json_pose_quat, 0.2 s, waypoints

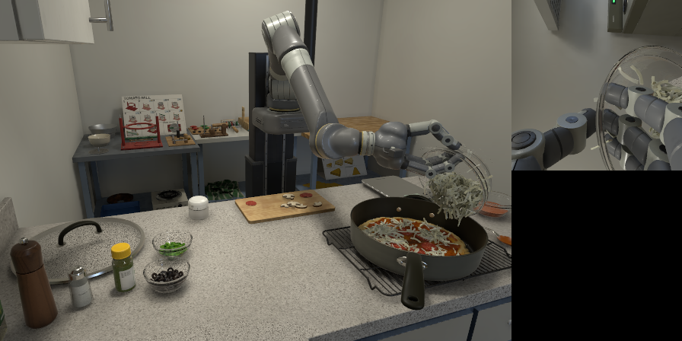R 803 119 1192, 49 87 -1, 0 -1 -100, 0, tips 0 -9 173, 30 15 176, 0 11 180, -30 18 180. Base. Camera 1430 -557 1415, -90 28 -33, 30 95 0
{"arm": {"position": [0.803, 0.119, 1.192], "rotation": [0.682, -0.687, 0.179, -0.178], "gripper": 0.000, "thumb": [0.000, -0.009, 0.173], "index": [0.030, 0.015, 0.176], "middle": [0.000, 0.011, 0.180], "ring": [-0.030, 0.018, 0.180]}, "base": [0.000, 0.000, 0.000]}

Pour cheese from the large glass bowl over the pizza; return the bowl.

{"arm": {"position": [0.801, 0.123, 1.196], "rotation": [0.684, -0.685, 0.181, -0.176], "thumb": [0.000, 0.016, 0.159], "index": [0.030, 0.003, 0.172], "middle": [0.000, -0.009, 0.170], "ring": [-0.030, -0.005, 0.171]}}
